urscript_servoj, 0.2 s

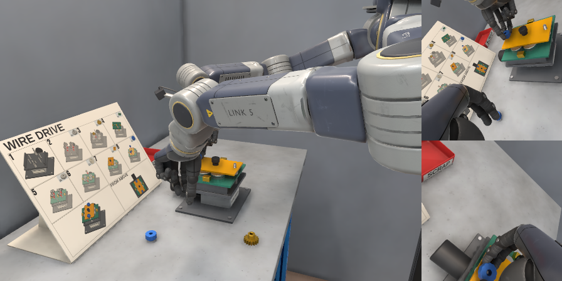R joints -7 68 -70 50 44 -107 136, 546 -5 141, -2 23 -97, 8 -97 -23, 20, tips 15 27 124, 24 62 126, 6 63 125, -10 40 63, -21 40 57. L joints 78 81 -104 102 93 -44 -27, 452 269 171, 0 0 -100, -71 70 0, 29, tips 15 -25 125, 24 -69 125, 6 -69 125, -10 -40 66, -22 -39 59. Torso joints 679. Base. Camera 194 794 486, 34 -88 -33, -93 -36 0
servoj([-0.1240, 1.1880, -1.2283, 0.8668, 0.7765, -1.8716, 2.3691]) # right
rq_move(202) # right
set_thumb([0.015, 0.027, 0.124]) # right
set_index([0.024, 0.062, 0.126]) # right
set_middle([0.006, 0.063, 0.125]) # right
set_ring([-0.010, 0.040, 0.063]) # right
set_little([-0.021, 0.040, 0.057]) # right
servoj([1.3657, 1.4065, -1.8138, 1.7783, 1.6302, -0.7675, -0.4651]) # left
rq_move(179) # left
set_thumb([0.015, -0.025, 0.125]) # left
set_index([0.024, -0.069, 0.125]) # left
set_middle([0.006, -0.069, 0.125]) # left
set_ring([-0.010, -0.040, 0.066]) # left
set_little([-0.022, -0.039, 0.059]) # left
set_torso([0.679])
set_base([0.000, 0.000, 0.0000])

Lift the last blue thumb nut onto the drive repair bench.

servoj([-0.0107, 1.1834, -1.3449, 1.0555, 0.7448, -1.7398, 1.9794]) # right
rq_move(242) # right
set_thumb([0.017, 0.049, 0.117]) # right
set_index([0.022, 0.050, 0.122]) # right
set_middle([0.006, 0.051, 0.120]) # right
set_ring([-0.010, 0.040, 0.061]) # right
set_little([-0.021, 0.040, 0.055]) # right
servoj([1.3651, 1.4049, -1.8156, 1.7772, 1.6285, -0.7661, -0.4655]) # left
rq_move(178) # left
set_index([0.024, -0.070, 0.125]) # left
set_ring([-0.010, -0.040, 0.065]) # left
set_little([-0.021, -0.039, 0.059]) # left
set_torso([0.680])
set_base([0.000, 0.000, 0.0002])
